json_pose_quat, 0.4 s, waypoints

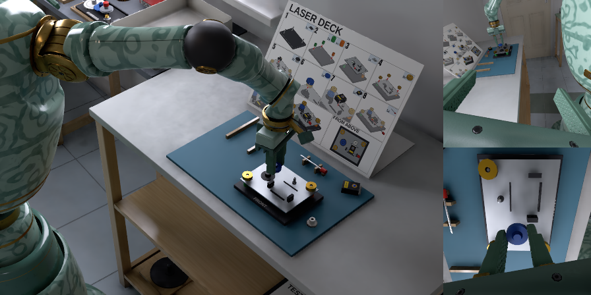R 232 -632 90, 0 -1 -100, -96 28 0, 28. L 391 42 256, -40 -89 -22, -80 45 -39, 110. Base. Camera -965 -903 1195, 72 24 -65, 32 -95 0
{"right": {"position": [0.232, -0.632, 0.090], "rotation": [0.002, 0.602, -0.799, 0.002], "gripper": 0.028}, "left": {"position": [0.391, 0.042, 0.256], "rotation": [0.444, 0.282, -0.727, 0.441], "gripper": 0.110}, "base": [0.000, 0.000, 0.000]}

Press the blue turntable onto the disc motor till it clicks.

{"right": {"position": [0.237, -0.617, 0.082], "rotation": [-0.001, 0.567, -0.824, 0.000], "gripper": 0.001}, "left": {"position": [0.392, 0.042, 0.256]}}
